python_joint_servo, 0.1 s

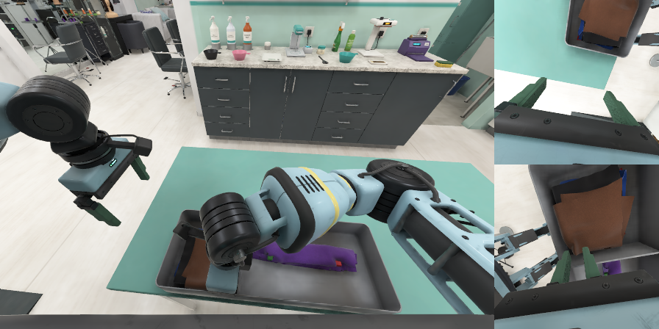R joints 97 8 -88 122 -105 92 28, 280 47 907, -3 11 -99, 99 -9 -4, 23. L joints 148 57 -119 125 106 -80 -34, 399 259 1020, 0 -1 -100, -99 11 0, 108. Torso joints 435. Base. Head 0 46. Camera 179 0 1347, 70 0 -72, 0 -100 0
right.servo_j([1.686, 0.139, -1.529, 2.121, -1.828, 1.610, 0.482])
right.gripper.move(0.023)
left.servo_j([2.577, 0.990, -2.081, 2.180, 1.842, -1.393, -0.595])
left.gripper.move(0.108)
torso.move(0.435)
base.move(0.000, 0.000, 0.000)
head.move(-0.001, 0.801)

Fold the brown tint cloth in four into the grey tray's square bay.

right.servo_j([1.711, 0.135, -1.495, 2.124, -1.788, 1.630, 0.486])
